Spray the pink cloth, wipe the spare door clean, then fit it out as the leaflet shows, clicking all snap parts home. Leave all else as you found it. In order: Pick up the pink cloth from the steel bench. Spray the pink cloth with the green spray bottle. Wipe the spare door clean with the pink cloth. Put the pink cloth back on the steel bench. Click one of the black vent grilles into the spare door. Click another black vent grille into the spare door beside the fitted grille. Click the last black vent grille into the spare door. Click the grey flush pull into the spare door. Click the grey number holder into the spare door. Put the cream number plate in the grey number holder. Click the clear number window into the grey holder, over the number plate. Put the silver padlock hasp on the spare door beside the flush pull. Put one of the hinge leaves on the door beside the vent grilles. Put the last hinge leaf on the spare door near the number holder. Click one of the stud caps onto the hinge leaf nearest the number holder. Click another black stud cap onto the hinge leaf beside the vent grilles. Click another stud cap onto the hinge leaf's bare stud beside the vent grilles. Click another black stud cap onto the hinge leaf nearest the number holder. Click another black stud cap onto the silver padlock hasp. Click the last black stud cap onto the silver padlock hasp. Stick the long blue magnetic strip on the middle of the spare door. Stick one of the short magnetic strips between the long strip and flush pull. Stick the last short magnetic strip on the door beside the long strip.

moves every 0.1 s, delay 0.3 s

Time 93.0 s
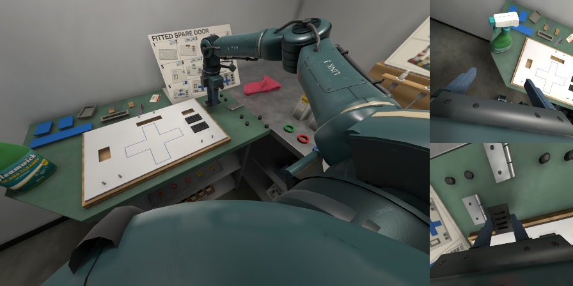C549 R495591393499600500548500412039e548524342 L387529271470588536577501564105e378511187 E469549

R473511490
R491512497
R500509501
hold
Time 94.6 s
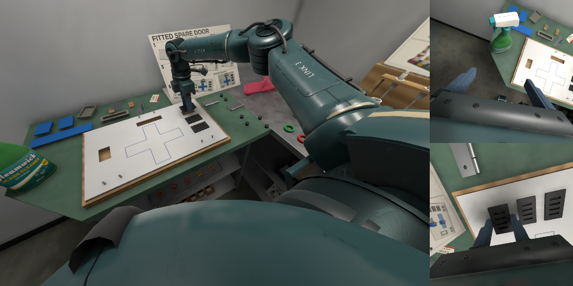C549 R469594382500600500552500415039e530525340 L387529271470588536577500564105e378511188 E469549

R500507500
R500507500
hold
hold
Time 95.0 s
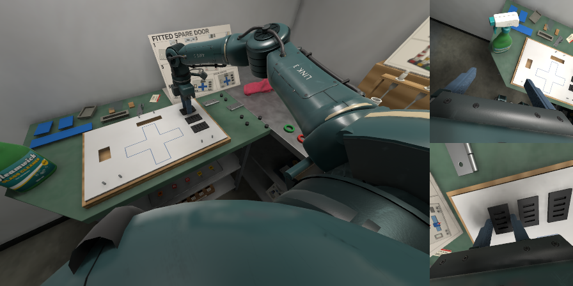C549 R468597382499600500552500415039e529527340 L387529271470588536577500564105e378511187 E469549

hold
R500502500500500500510
R500502500500500500509
hold
hold
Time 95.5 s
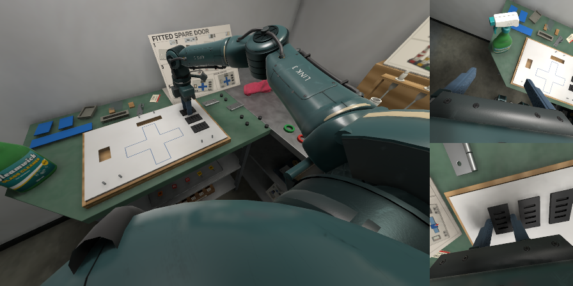C549 R469598382500600500552500415040e529528340 L387529271470588536577500564105e378511188 E469549

R500497500
R500492501
R500491500500500501473
R500495500
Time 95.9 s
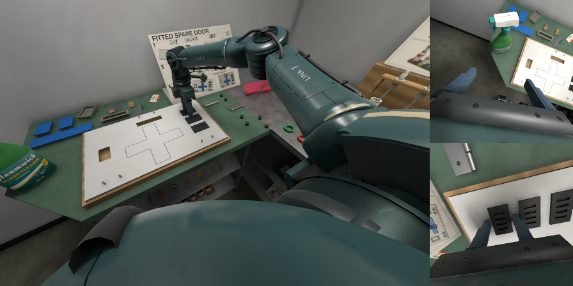C549 R469598382500600500552500415048e529528340 L387529271470588536577500564105e378511188 E469549

R500499500500500500500
hold
hold
hold
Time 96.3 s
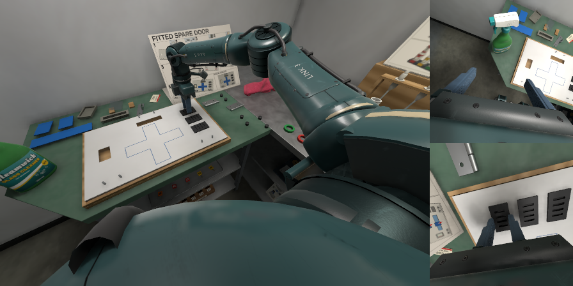C549 R469596382499600500552501415021e530527340 L387529271470588536577500564105e378511187 E469549

R500502500
R500505500500500499500
R501506500
R501504500
hold
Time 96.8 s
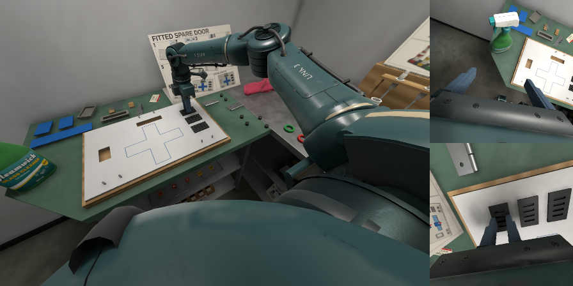C549 R469597382499600500552500415021e529527340 L387529271470588536577500564105e378511188 E469549

hold
R501506500
R501509500
R501513500
R501515500
R501516500
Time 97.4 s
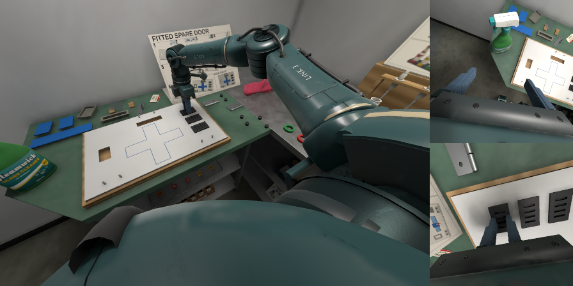C549 R468597382499600500552501415021e529528340 L387529271470588536577500564105e378511188 E469549

hold
hold
R501500500
R501485500
R500468500e502482498
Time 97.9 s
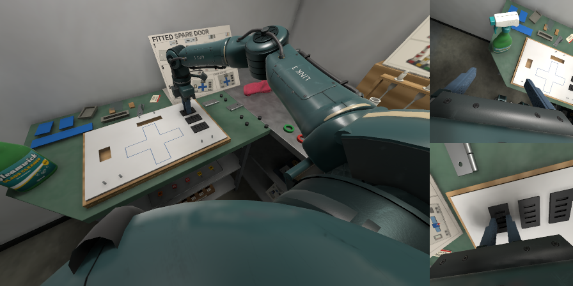C549 R468597383499600501552501415021e529528341 L387529271470588536577500564105e378511188 E469549

R499457500e501477496
R500458500e500478496
R500463501
R500476500
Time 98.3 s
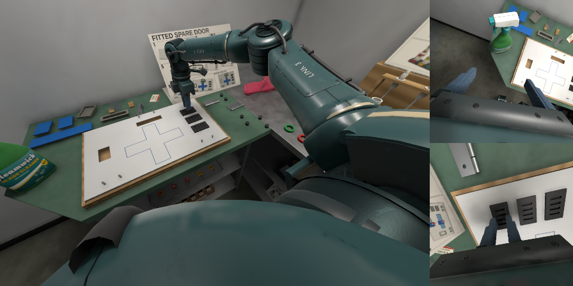C549 R469591382500600500552500415021e530524340 L387529271470588536577501564105e378511187 E469549

hold
hold
hold
hold
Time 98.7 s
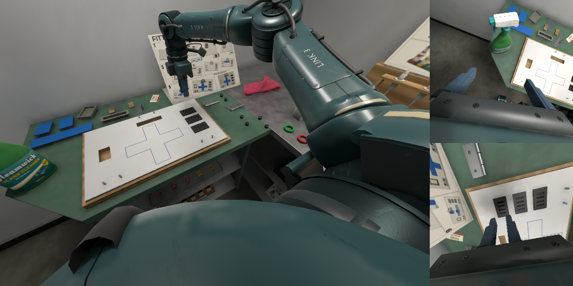C549 R469576382500600500552500415021e530517338 L387529271470588536577500564105e378511188 E469549

B501500501
B503500507
B506500517
B510500530
B514500542
